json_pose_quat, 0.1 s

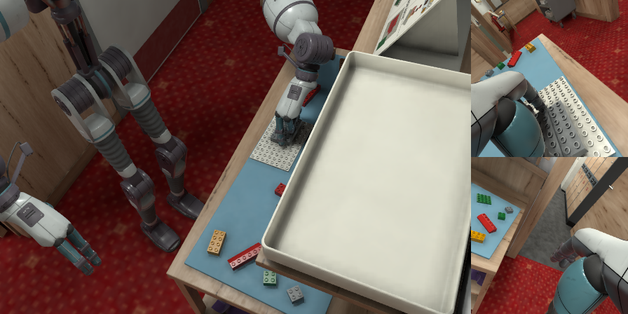R 428 -435 248, 1 1 -100, 100 1 1, 119, tips 21 -14 152, 30 130 154, 6 130 155. L 539 234 45, -1 0 -100, -16 99 0, 59, tips 22 -6 154, 20 -115 156, 8 -55 78. Base. Camera 1048 -470 1096, -44 40 -80, 78 62 -12
{"right": {"position": [0.428, -0.435, 0.248], "rotation": [0.000, 0.703, 0.711, 0.004], "gripper": 0.119, "thumb": [0.021, -0.014, 0.152], "index": [0.030, 0.130, 0.154], "middle": [0.006, 0.130, 0.155]}, "left": {"position": [0.539, 0.234, 0.045], "rotation": [0.004, 0.080, -0.997, -0.001], "gripper": 0.059, "thumb": [0.022, -0.006, 0.154], "index": [0.020, -0.115, 0.156], "middle": [0.008, -0.055, 0.078]}, "base": [0.000, 0.000, 0.000]}

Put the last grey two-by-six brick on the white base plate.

{"right": {"position": [0.428, -0.436, 0.248], "thumb": [0.021, -0.013, 0.152]}, "left": {"position": [0.539, 0.234, 0.041], "gripper": 0.043, "thumb": [0.024, -0.041, 0.151], "index": [0.023, -0.083, 0.156], "middle": [0.008, -0.056, 0.078]}}
